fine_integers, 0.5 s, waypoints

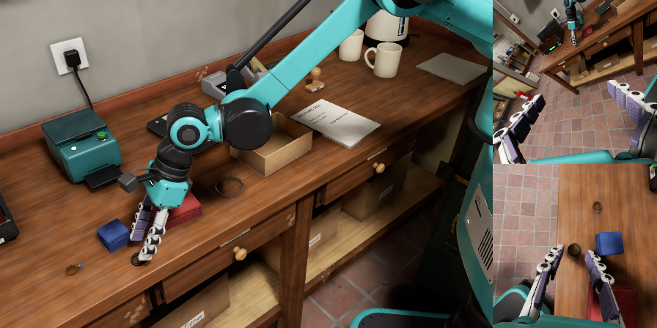R 757 93 47, 38 26 -89, 57 -82 0, 45. L 237 432 242, 81 -36 -47, -56 -72 -40, 116. Camera 476 630 674, 11 -78 -62, -99 -12 -2
75712,9285,4657,-27910,-8683,-6792,4508,23677,43196,24245,-24043,11577,-16045,11600

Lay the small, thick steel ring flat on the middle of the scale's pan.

76949,10011,2289,-27910,-8685,-6790,4509,23678,43210,24239,-24026,11580,-16045,11600
